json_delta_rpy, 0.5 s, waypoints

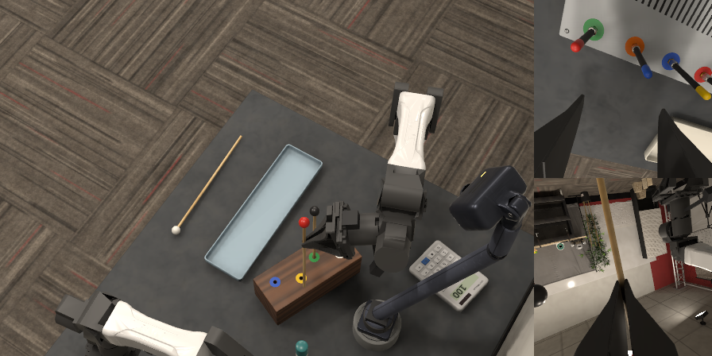R 155 5 319, 91 32 -25, -33 95 2, 5. L 393 297 115, 2 5 -100, -1 100 5, 75. Camera -100 644 1826, 22 -43 -88, -92 -40 -4

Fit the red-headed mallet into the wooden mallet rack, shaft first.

{"right": {"position": {"x": 14.3, "y": -23.0, "z": -20.8}, "rotation": {"roll": -1.3, "pitch": -0.4, "yaw": -1.8}, "grip": 0.00}, "left": {"position": {"x": 0.0, "y": -0.1, "z": 0.0}}}
